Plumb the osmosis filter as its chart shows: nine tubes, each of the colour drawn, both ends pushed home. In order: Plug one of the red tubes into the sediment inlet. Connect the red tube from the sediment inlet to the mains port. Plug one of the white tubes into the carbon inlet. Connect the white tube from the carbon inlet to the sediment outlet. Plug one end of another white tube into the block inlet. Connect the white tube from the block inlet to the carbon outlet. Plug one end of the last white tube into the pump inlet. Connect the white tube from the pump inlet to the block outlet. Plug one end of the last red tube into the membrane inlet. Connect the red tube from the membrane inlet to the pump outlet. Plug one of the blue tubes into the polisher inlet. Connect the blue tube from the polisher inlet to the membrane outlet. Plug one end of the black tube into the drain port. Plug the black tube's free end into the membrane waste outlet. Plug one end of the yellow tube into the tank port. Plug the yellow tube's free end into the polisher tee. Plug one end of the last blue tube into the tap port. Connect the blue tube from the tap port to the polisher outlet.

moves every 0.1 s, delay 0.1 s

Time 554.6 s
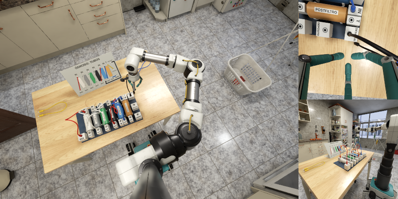C569 R472736367496600496494504600007t500487696i507504696m492505695e563665356

R494533525494457508500
R485536518495462507500
R479534510496469506500
R478528504497477504500
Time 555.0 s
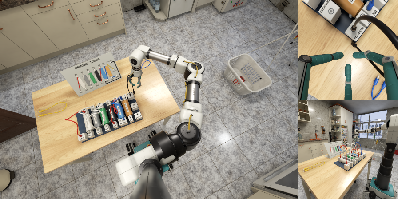C569 R472746375491598485447508585025t500481700i516509700m483510699e561670355

R482520500498485503500
R487513498499492501500
R492506498500496501500
hold
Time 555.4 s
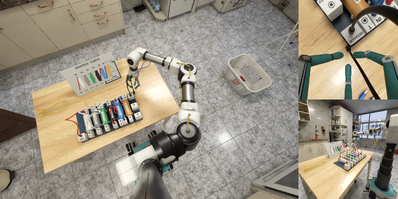C569 R466754376492597479430509571026t500481700i517510700m483510699e553674356

hold
hold
R498506498
R496513497
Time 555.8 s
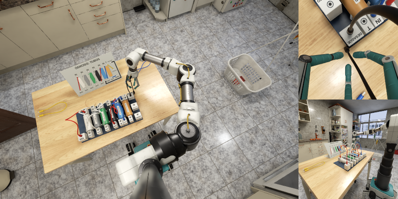C569 R465755376491597479429508570026t500481700i517510700m483510699e553675356

R495520496
R495521496
R496518495
R498514495
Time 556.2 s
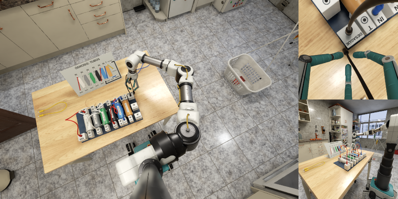C569 R463762375491597479429509570026t500481700i517510700m483510699e551677356

R499510495
R499507496
hold
hold
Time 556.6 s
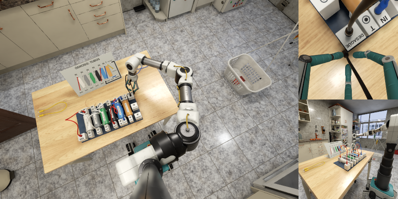C569 R463765374491597479429508570026t500481700i517510700m483510699e550679355

R500499499
R500499499t500505500i495497500m504497500
hold
Rt500505500i495497500m504497500
Rt500505500i495497500m504498500
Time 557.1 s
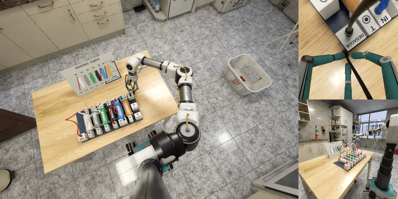C569 R463766374491597480429508570017t500485700i513507700m487507699e550680355

Rt500505500i495497500m504498500
Rt500505500i495497500m505498500
Rt500505500i495497500m504498500
Rt500506500i495497500m504498500
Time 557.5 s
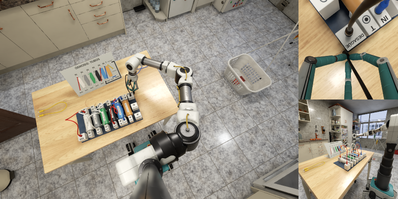C569 R463766374491597480429508570006t500490700i508505700m491505700e550680355

Rt500507499i494496499m504497500
Rt500508499i498498499m504497500
Rt500504499m505497500
Rm506497499
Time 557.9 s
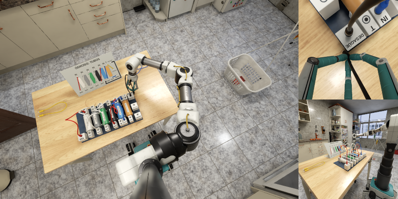C569 R463766374491597480429508570003t500492701i508506701m494504701e550680355

Rt500505498i496496498m503498498
Rt500512496i488492495m510494495
Rt500518493i480488491m518489491
Rt500521491i476485488m523486488
